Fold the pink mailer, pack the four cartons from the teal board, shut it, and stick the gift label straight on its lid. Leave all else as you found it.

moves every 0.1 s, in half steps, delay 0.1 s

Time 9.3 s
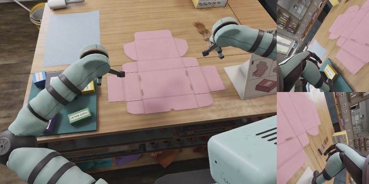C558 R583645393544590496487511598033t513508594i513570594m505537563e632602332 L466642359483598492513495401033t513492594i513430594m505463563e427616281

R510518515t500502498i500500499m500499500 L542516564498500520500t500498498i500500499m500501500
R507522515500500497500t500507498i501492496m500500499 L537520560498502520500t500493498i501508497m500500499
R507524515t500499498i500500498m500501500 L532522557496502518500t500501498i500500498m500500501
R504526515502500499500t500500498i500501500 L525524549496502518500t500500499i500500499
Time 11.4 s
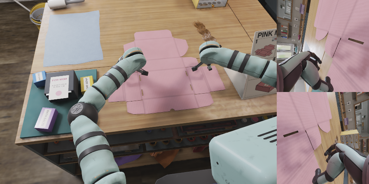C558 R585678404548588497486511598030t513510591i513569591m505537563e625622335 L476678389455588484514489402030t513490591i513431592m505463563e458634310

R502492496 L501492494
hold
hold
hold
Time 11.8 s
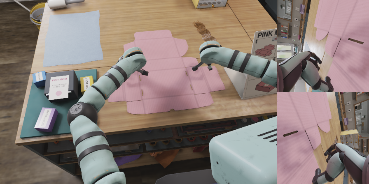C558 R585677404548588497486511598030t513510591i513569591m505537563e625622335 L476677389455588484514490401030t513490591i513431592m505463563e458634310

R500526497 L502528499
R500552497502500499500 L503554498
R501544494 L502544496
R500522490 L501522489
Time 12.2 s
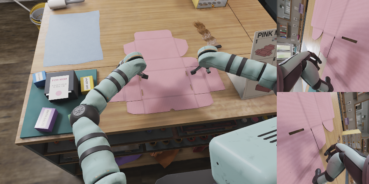C558 R585685404548588497486511598030t513510591i513569591m505537563e624625335 L477685389455588484514489402030t513490591i513431592m505463563e459637310

R503506472 L503506472
R506504452 L504506454i500501500
R507504434e538492490 L505506432
R510504419i500498501e544488488 L510506416
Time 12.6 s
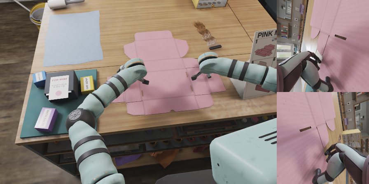C558 R586686397548588499486509599031t513510591i513571591m505537563e628627334 L478686382454588486514491401031t513490591i513429591m505463563e456639307

R511504410e545490485 L510504409i500503501e457506470
R513504409i501496501 L510504409t499500500e462502471
R512504415 L507504415i500504502
R511504423 L508504423
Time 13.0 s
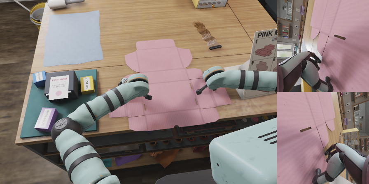C558 R589686379548588500486508599030t513510591i513570591m505537563e638623331 L481686364455588487513492401031t513490591i513430591m505463563e446640300

R509504427i501497501 L506504427t500501500
R509504430 L507504428i500504501
R509504430 L506506429
R509504434i501497501 L507506434
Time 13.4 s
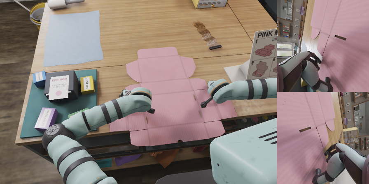C558 R591686364548588500486508599030t513510591i513569591m505537563e643622329 L483685349455588486513492401031t512490591i513430591m505463563e441640295

R507504457 L504504456
R504504482 L501504482
hold
hold
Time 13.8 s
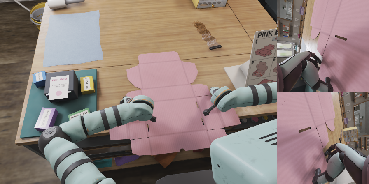C558 R592686357548588499486509599030t513510591i513569591m505537563e645621328 L484686342455588486514491401031t513491591i513432591m505463563e439640293

R501480502i500497502 L498480501i500503501
R501458507 L498460507
R500458513498504504500i499500500 L499458511498508497500i500499500
R498472514498510507500i500502499 L500472510498516494500
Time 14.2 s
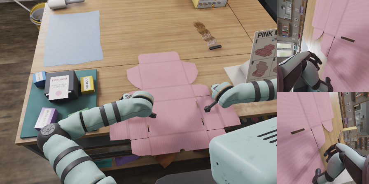C558 R592681359547588498487510599028t513510591i513566593m505537563e645618328 L483681344455588485513489401029t513491591i513434592m505463563e439637294

R500480516499512508500 L501480512497520492500i500497500
R498484517499512508500i500502499 L503484513497520492500
R496486518499514508500 L505486513498522491500
R496486518499514508500 L510486515498522491500
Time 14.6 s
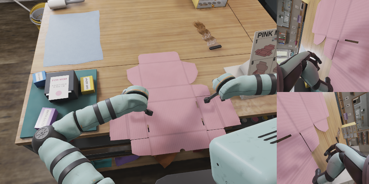C558 R591677363541591492495511599030t513510591i513568591m505537563e646616328 L484677347458590489497487401031t513491591i513432592m505463563e437636292

R498486520499514508500 L511486514497522492500
R498486520499514508500 L511486514497522490500
R495488519499514508500 L514488515497524490500
R493488521500514510500 L515488516498524491500
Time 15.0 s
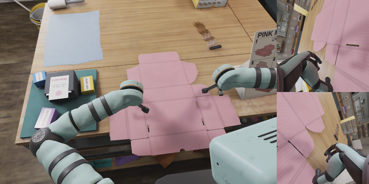C558 R590675367534593487505512599030t513510591i513569591m505537563e644615328 L486675351463593494479485403031t513491591i513431592m505463563e435636290

R494488522500516510500 L518488516497526490500
R496490524499516511500 L521490517497526490500
R494492525499516511500 L522492518497526490500
R494492525500516510500 L525490519497526490500
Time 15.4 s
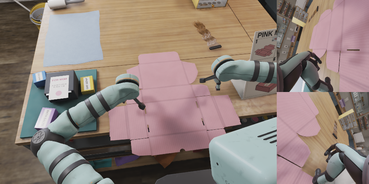C558 R588673373525595482516515598030t513510591i513569591m505537563e642614329 L490673355469595498460485410031t513491591i513431592m505463563e436637290

R494490525500516510500 L525492519497528490500
R493492526499516511500 L528492519497528490500
R491492527499516511500 L530492519496528488500
R491492527499518511500 L532492521496530488500
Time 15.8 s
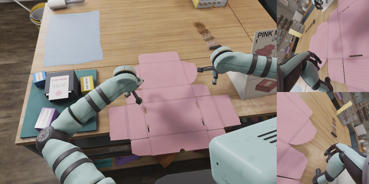C558 R586672379515596478527518595030t513510591i513569591m505537563e639614331 L496672360477597501440487421031t513491591i513431592m505463563e438639293

R491494527500518513500 L532494521496530488500
R492494529500518513500 L534494521496530488500
R491494530500520513500 L537494522496530488500
R489496531500520513500 L538494523497530490500
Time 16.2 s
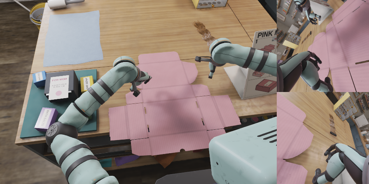C558 R583671386502597475539522590030t513510591i513569591m505537563e636615332 L504671366486599502423490437031t513491591i513431592m505463563e443640297

R490496533499518511500 L541496524497532487500
R490496533500518513500 L541496524496532488500
R487496533500520513500 L543496525496532488500
R489498531500520513500 L543496522496532488500
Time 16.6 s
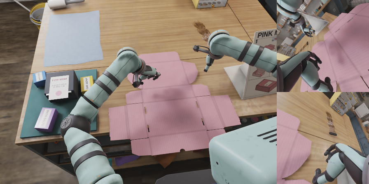C558 R580671393489596474549528583030t513510591i513569591m505537563e630616334 L513671372495600501409496458031t513491591i513431592m505463563e452642304

R494498518501512507500 L527496512498520491500
hold
hold
hold
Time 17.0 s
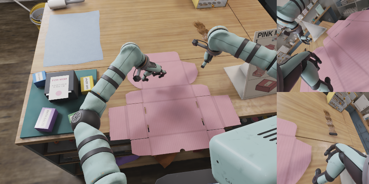C558 R578671397483595474554531579030t513510591i513569591m505537563e626617335 L518671375501600500405501470031t513491591i513431592m505463563e459642308

R500496497
hold
L500498500
L500498500
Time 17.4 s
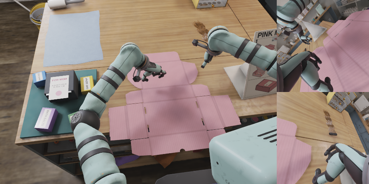C558 R578671397483595474554531579030t513510591i513569591m505537563e626617335 L517671375501600500405501469031t513491591i513431592m505463563e459642308

hold
hold
B499500500
B491500500
B476500500
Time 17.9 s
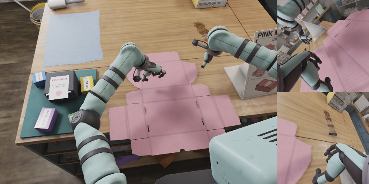C558 R578671397483595474553531579030t513510591i513569591m505537563e626617335 L517671375501600500405501469031t513491591i513431592m505463563e459642308

B461500500
B452499500
B448499499
B451500499
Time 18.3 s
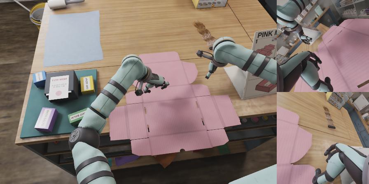C558 R581670378483595475554530579030t513510591i513569591m505537563e629617320 L520670356501600500405501469031t513491591i513431592m505463563e461642293

B461500500
L497506510 B475500500
hold
hold
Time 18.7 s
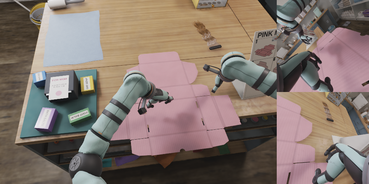C558 R583670363483595475554530579030t513510591i513569591m505537563e630617303 L522670342501600500405501469031t513491591i513431592m505463563e464642277

hold
hold
hold
hold
